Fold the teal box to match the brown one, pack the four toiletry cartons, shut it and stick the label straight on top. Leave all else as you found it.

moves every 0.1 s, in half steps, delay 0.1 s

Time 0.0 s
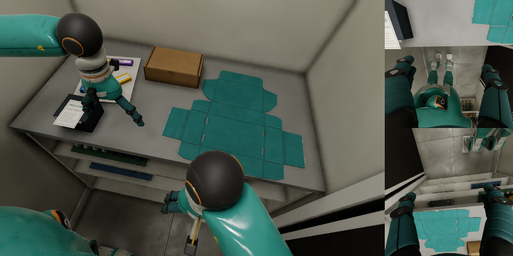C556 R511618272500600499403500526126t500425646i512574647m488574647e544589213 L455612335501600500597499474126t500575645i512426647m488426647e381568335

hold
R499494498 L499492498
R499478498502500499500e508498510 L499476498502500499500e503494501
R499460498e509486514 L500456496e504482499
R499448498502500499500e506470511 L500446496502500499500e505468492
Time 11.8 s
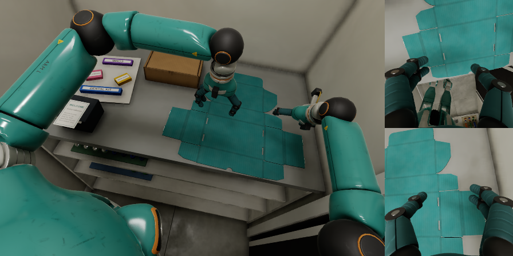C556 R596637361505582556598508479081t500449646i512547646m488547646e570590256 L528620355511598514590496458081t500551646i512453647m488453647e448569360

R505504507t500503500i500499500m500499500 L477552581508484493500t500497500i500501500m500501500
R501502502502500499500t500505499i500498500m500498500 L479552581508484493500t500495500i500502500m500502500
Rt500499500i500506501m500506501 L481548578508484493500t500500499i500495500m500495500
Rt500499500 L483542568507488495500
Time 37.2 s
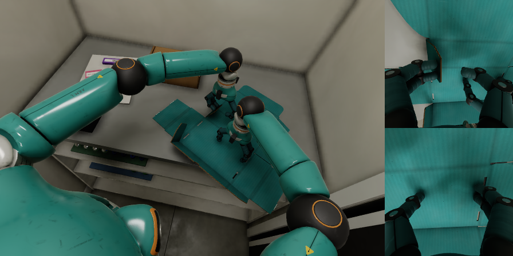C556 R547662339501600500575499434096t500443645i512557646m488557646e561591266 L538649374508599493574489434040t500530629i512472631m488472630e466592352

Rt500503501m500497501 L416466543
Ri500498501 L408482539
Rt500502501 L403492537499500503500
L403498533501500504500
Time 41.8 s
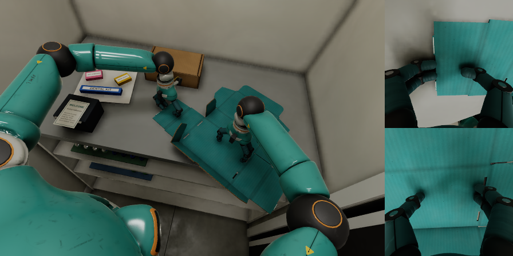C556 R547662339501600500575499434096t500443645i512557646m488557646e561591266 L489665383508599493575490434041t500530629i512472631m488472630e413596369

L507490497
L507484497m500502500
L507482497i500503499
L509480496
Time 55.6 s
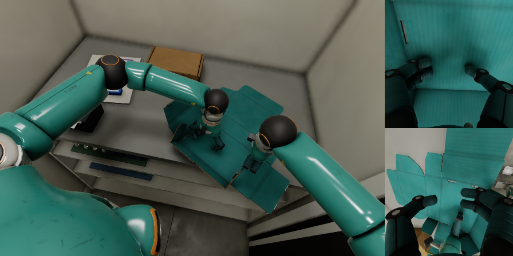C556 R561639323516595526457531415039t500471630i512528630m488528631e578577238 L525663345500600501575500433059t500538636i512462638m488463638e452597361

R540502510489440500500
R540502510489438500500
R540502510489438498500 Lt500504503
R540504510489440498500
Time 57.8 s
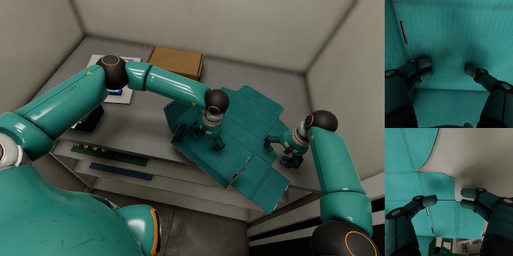C556 R585658331492599507575511434039t500471630i512528630m488528631e570593255 L525663345500600501575501433059t500537636i512462639m488462639e452597360

hold
R501524504 Li500502501
R501542504
R501534502
hold
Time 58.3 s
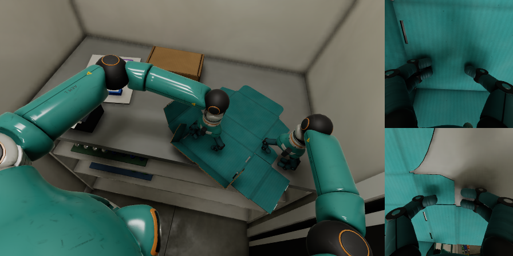C556 R585664331492599507575511434039t500471630i512528630m488528631e570596256 L525663345500600501575501433059t500537636i512462639m488462639e453597360

hold
Lm500498501
R503504503
R503508503
R501512504
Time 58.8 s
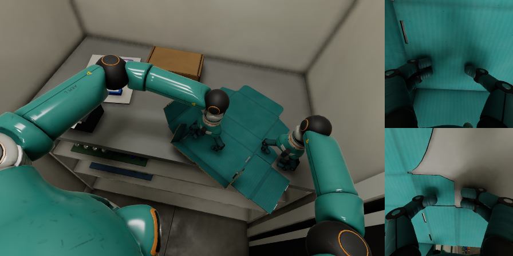C556 R585664331492599507575511434039t500471630i512528630m488528631e570596256 L525663345500600501575501433059t500537636i512462639m488462639e453597360

R501512504
R503512503
R503512501
R503502503
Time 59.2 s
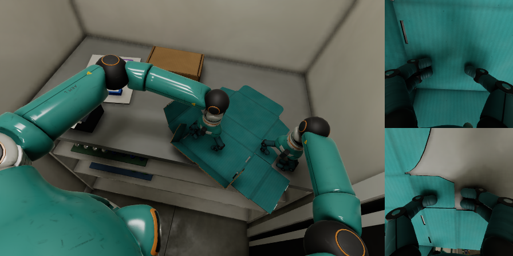C556 R585666331492599507575511434039t500471630i512528630m488527630e570597256 L525663345500600501575501433059t500538636i512462639m488462639e453597360

hold
R501502504 Lt500505503
Li500503500
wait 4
R503504503
R500506504
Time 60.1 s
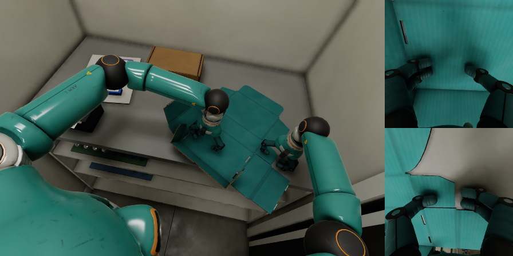C556 R585665331492599507575511434039t500471630i512528630m488528630e570597256 L525663345500600501575500433058t500538636i512462638m488462638e452597360

R495504508
R494504511 Li500502501
R494504511
R494504511
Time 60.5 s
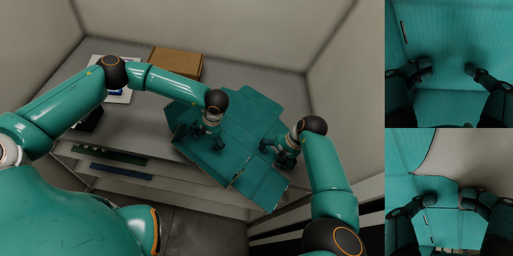C556 R584666333492599507575511434039t500471630i512528630m488528630e569597257 L525663345500600501575500433058t500538636i512462639m488462638e452597360

R494504511
R495504510
R494504511
R503504501
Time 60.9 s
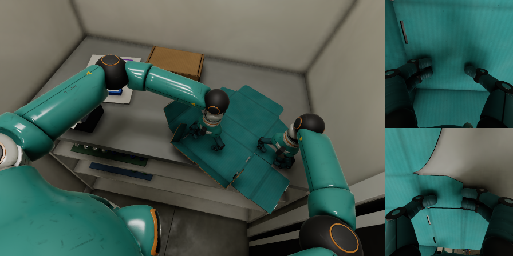C556 R583665334492599507574511434041t500471630i512529631m488530631e568597258 L525663345500600501575501433058t500537636i512462639m488462639e452597360

R504504500i500498500m500497500
Ri500498500m500497500
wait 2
Rm500497500
R501502504
R500494504
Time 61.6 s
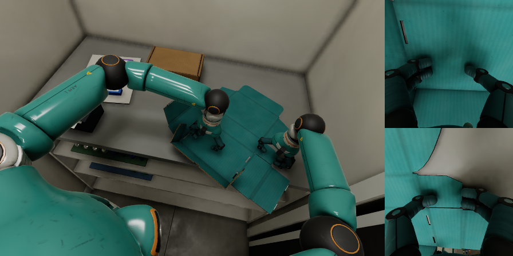C556 R583665333492599507575511434040t500471630i512528631m488529631e568597258 L525663345500600501575501433058t500538636i512462639m488462639e452597360

R500486506
R498482507
R495482508m500497499
R494480511 Li500501500
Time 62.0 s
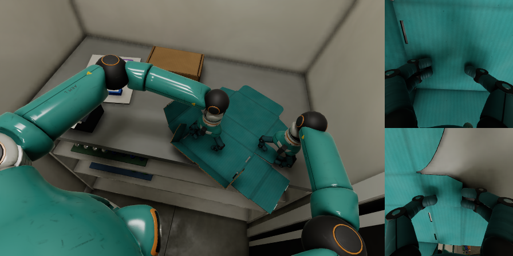C556 R583662334492599507575511434040t500471630i512528631m488529631e568596258 L525663345500600501575501433058t500537636i512462639m488462639e452597360

R492480512
R488480513m500496498
R487482516 Lt500506503
R485484516i500498499m500495498
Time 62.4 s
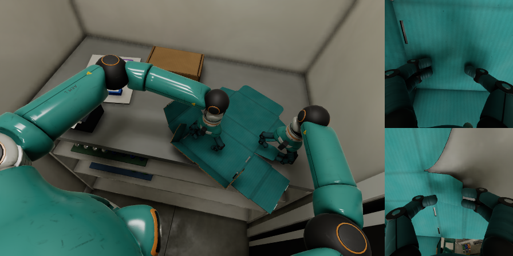C556 R581657335492599507575510434041t500471630i512529631m488530631e568592259 L525663345500600501575500433058t500537636i512462638m488462638e452597360

R484486519i500497499m500494498
R482488520
R481490522 Li500502501
R479492523i500497500m500493499
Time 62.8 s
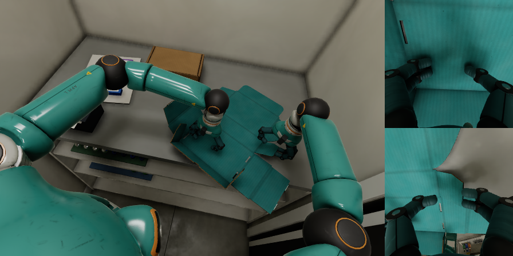C556 R579653337493599507575510434041t500471630i512529630m488530630e567591260 L525663345500600501575500433058t500537636i512462638m488462638e452597360

R481496522i500497500m500493499
R487504516
Ri500498501m500494500
Ri500499502
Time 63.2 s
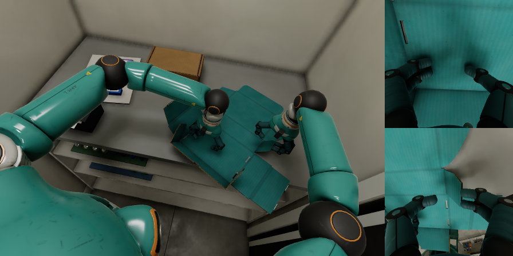C556 R576649340493600507575510434039t500471630i512527629m488528629e565589263 L525663345500600501575501433058t500538636i512462639m488462639e452597360

hold
Ri500501503m500496502
Ri500502503m500497502 Lm500498502
R503516501501500504500
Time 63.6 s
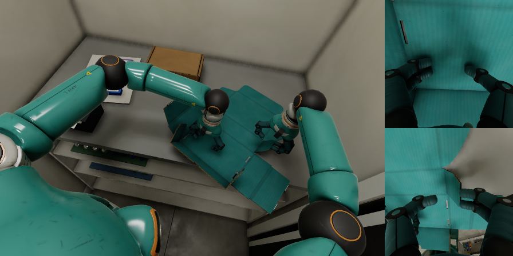C556 R576649340493600507575510434037t500471630i512525629m488526629e565589263 L525663345500600501575501433058t500538636i512462639m488462639e452597360

R521518483505500507500i500503503m500497502
R537524469506500511500i500503503m500497502 Li500501501
R541534467505500509500i500502501m500498501
R533544475504500505500i500500499m500502500
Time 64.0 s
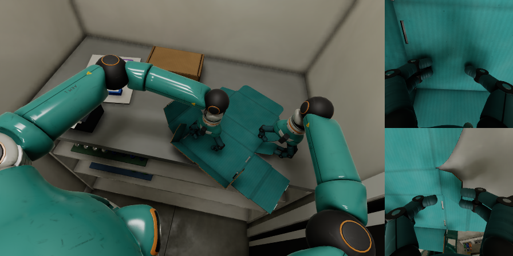C556 R580652336489599509574515435038t500471630i512528632m488525631e569591258 L525663345500600501575501433058t500538636i512462639m488462639e452597360

R518558487m500503499
R503558501
R479540523
R465512537m500501500 Lm500497501
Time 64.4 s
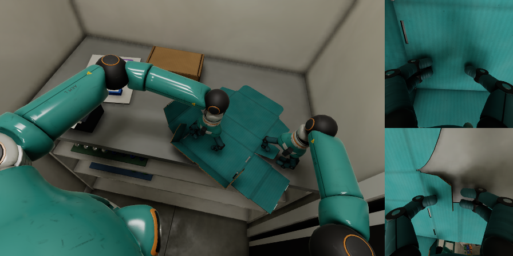C556 R583663333486598511574518435039t500471630i512528631m488527631e570598256 L525663345500600501575501433058t500538636i512462639m488462639e452597360

R463484538m500501500 Li500500501
R468466534501500502500 Li500500501
R468462534501500504500 Li500499500
R463470538 Li500499500
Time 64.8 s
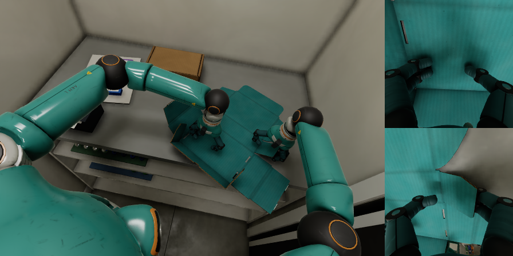C556 R576659339486598512574518435040t500471630i512528631m488528631e567595260 L525663345500600501575501433058t500538636i512462639m488462639e452597360

R459484544499500498500
R457500544496500495500i500500499
R458520542489500489500 Li500501500
R463534538486500486500
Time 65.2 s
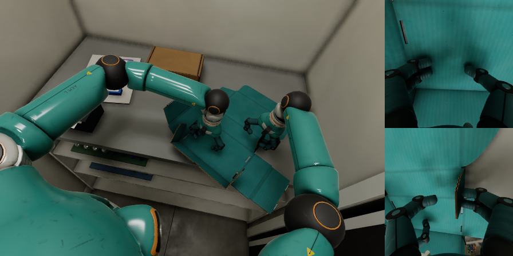C556 R567655347487599511574517435040t500471630i512528631m488529631e560593268 L525663345500600501575500433059t500537636i512462638m488462638e452597360

R474536527487500488500
R487534516490500491500m500498500
R492534514493500492500 Li500500501
R493528509495500491500e420520537
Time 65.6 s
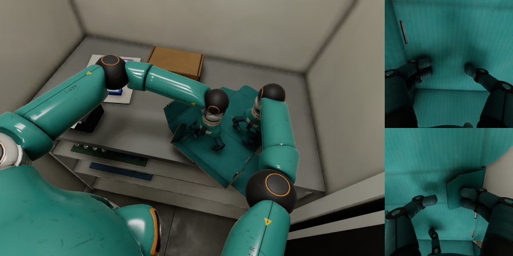C556 R560661353496600502575504434040t500471630i512528630m488529631e543596280 L525663345500600501575500433059t500538636i512462638m488462638e452597360

R495516504e456510519
R501506504501500502500e507502497
R511494500505500507500e568490472
R517482494507500508500e591482457
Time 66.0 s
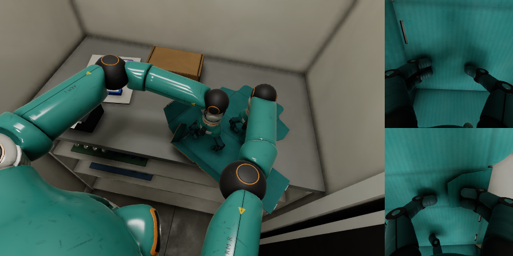C556 R559664354499600500575500434040t500471630i512528630m488528630e534598284 L525663345500600501575500433059t500538636i512462638m488462638e452597360

R522472485507502508500e579478455 L497534503
R526470479505500507500e565480458
R533476475 Lm500498502
R539486472497500499500m500501500
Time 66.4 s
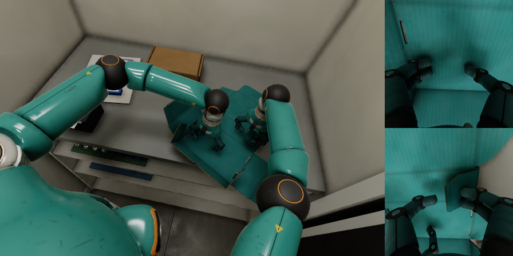C556 R563658350495600505575507434039t500471630i512528630m488527631e551593275 L525663345500600501575500433059t500537636i512462638m488462638e452597360

R541490472493500494500
R540492470491500493500
R535494474493500494500 L495532504
R521498488
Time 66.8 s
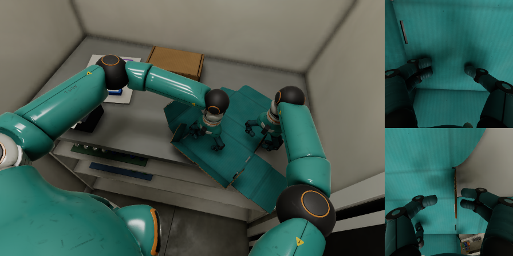C556 R571655343498600501575502434040t500471630i512528630m488528631e558591270 L525663345500600501575501433059t500538636i512462638m488462638e452597360

R508502499
hold
hold
Li500499501
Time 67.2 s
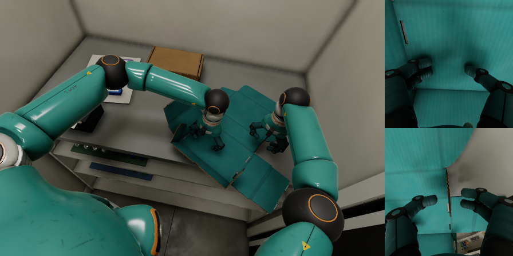C556 R574654341500600500575500434040t500471630i512528630m488528631e559590269 L525663345500600501575501433058t500538636i512462639m488462639e452597360

Rt500505500i500496501m500495500
hold
Ri500495500m500495500
Rt500503500i500495500m500495500
Ri500495500m500495500
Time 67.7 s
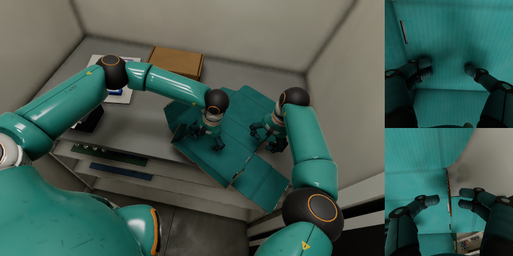C556 R574654342500600500575500434031t500475630i512525631m488524631e559590269 L525663345500600501575501433058t500538636i512462639m488462639e452597360

Rt500502500i500495500m500495500
Rt500503500i500495500m500495500
Rt500503500i500495500m500495500 Lt500505503
Rt500504500i500495500m500495500
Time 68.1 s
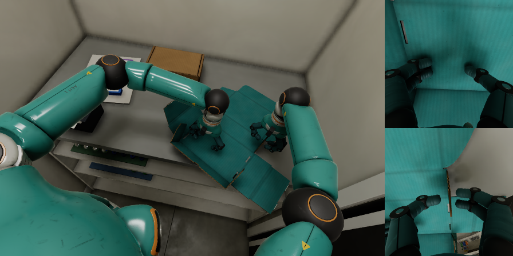C556 R574654342500600500575500434022t500478630i512518631m488517631e559590269 L525663345500600501575501433058t500538636i512462639m488462639e452597360

Rt500504499i500495500m500495500
Rt500504499i500495500m500495500 Li500498501
Rt500504500i500495500m500495500
Rt500504500i500495500m500495500 Lm500497501
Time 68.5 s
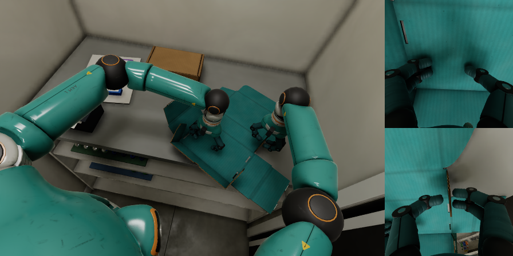C556 R574654342500600500575500434013t500482629i512513631m488513631e559590269 L525663345500600501575501433058t500538636i512462639m488462639e452597360

Rt500504500i500495500m500495500
Rt500505500i500495500m500495500
Rt500505500i500495500m500496500 Lt500505503
Rt500505500m500497500
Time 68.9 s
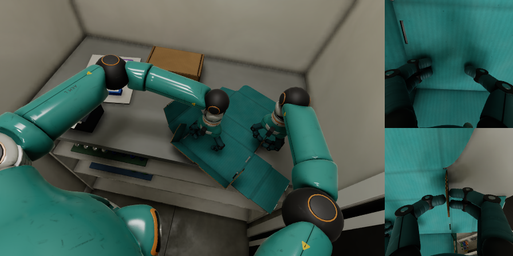C556 R574654341500600500575500434003t500487630i512508631m488507631e559590269 L525663345500600501575501433059t500537636i512462639m488462639e452597360

Rt500501499i500498499m500498499
Rt500507494i500494495m500493495
Rt500513489i500489491m500488491
R500502500501500497500t500516487i500487490m500486490
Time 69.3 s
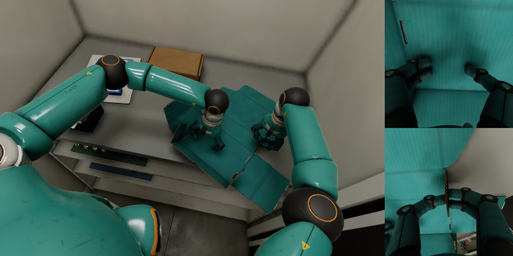C556 R574654341500600500575500434000t500490629i512505630m488505630e559590269 L525663345500600501575501433059t500537636i512462639m488462638e452597360

R492494490504502494500t500515489i500488492
R485490482508502493500t500516489i500487492m500486491
R479496478512500491500 Lm500498502
R476502475512500491500m500485490
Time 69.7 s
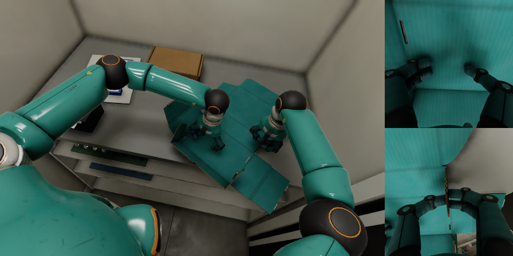C556 R572653339505600505575499434000t500490629i512505629m488505631e565588263 L525663345500600501574501433059t500537636i512462639m488462638e452597361

R473508474508500493500 L495532504501498504500
R469512475508500493500
R467516476508498493500
R467522476509498495500
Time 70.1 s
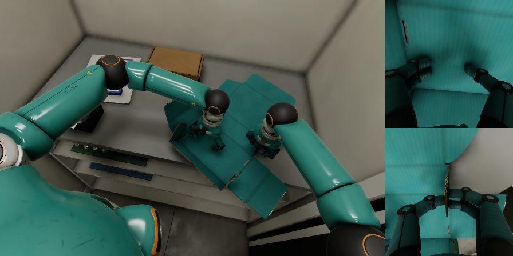C556 R568653334514598514574499433000t500490629i512506629m488505631e571585253 L525663345500600501575501433060t500538636i512461639m488461639e452597360

R469530475509496495500
R470538477509496495500 Li500500501m500500501
R472546478507498495500
R476552481506496493500
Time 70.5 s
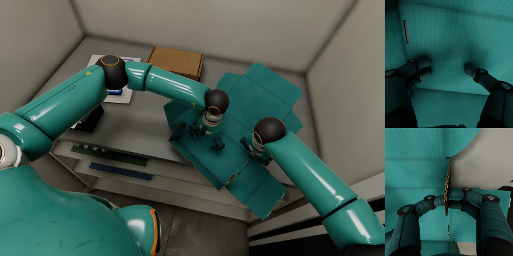C556 R563654329520595523574500433000t500490628i512507629m488505630e575584247 L525663345500600501575501434060t500538636i512461639m488461639e452597360

R483556483506496493500
R489552489505498496500 Lm500501501
R497540499501498497500 Li500501500
hold
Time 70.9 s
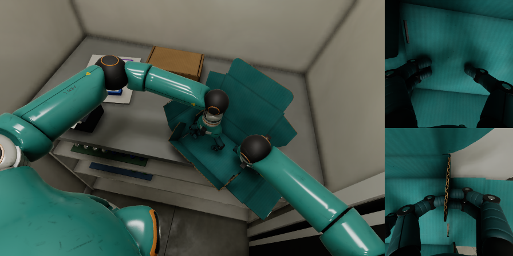C556 R559660325525593528574500433000t500490628i512507629m488505630e577587243 L525663345500600501575501434060t500538636i512461639m488461639e452597360

hold
R505520507498500501500 Lt500506503m500502501
R504522505498504501500
R501524502496506501500
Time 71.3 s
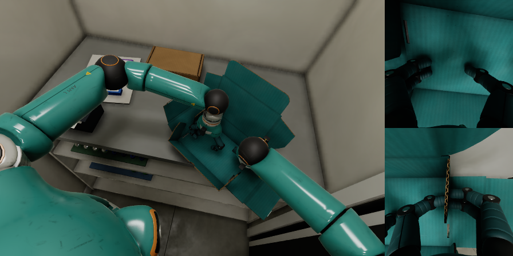C556 R559661324527592528573500431000t500490628i512507629m488505630e577587243 L525663345500600501575501434060t500538636i512462639m488461639e452597360

R500524500496504501500
R498522501497504503500 Lm500502501
R498520501497504503500 Lt500505504
R498518501
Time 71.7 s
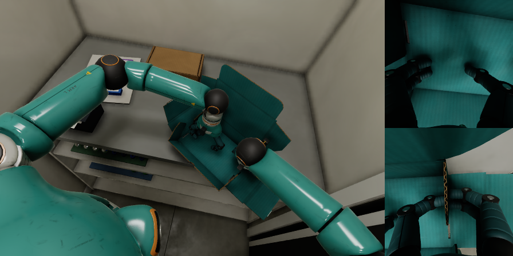C556 R559662324528592527570500428000t500490628i512506629m488505631e577588244 L525663345500600501575500434060t500538636i512462639m488461639e452597361

hold
Lm500503501
Lt500506503i500501500
hold
Li500502500
L503498503501500502500t500501500i500505495m500506495
L501474502501500504500t500489493i500512492m500513492
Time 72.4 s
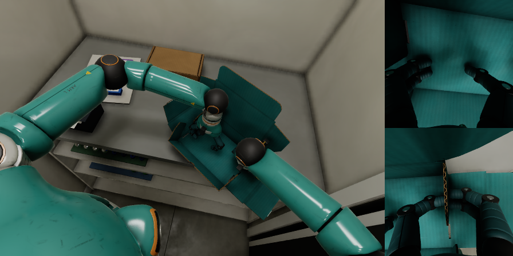C556 R559662323528592527569500428000t500490628i512506629m488505631e577588244 L525663345501600501575500434059t500538637i512462639m488461639e452597361

R500516500498500501500 L498446501i500511493
L487424505i500509496m500508496
L471422509501502502500t500496497i500502498m500502498
L442444516499506503500t500498499i500502499m500502499
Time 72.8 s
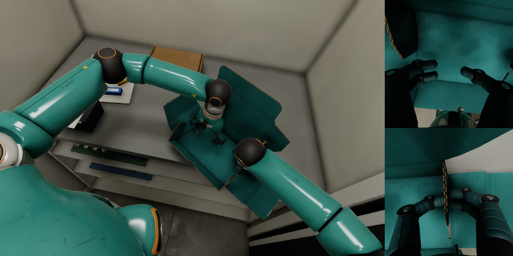C556 R559662323528592527569500428000t500490628i512506629m488505631e577588244 L524651346500600502575501434037t500528630i512474631m488474631e451591362

L417472523496508501500t500498500i500501500
L404486528496508501500t500502503i500506498m500506498
Ri500487494m500485489 L409490526496508501500t500499500i500501500m500501500
L446514514
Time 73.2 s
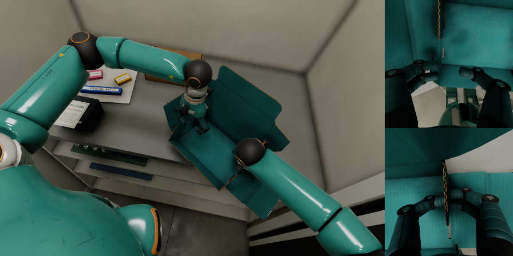C556 R559662323528592527569500428000t500490628i512506629m488505631e577588244 L507642350500600501571501430033t500526630i512476630m488476630e435585367

L482536505i500498501
L501542502
L503536501
L501530502
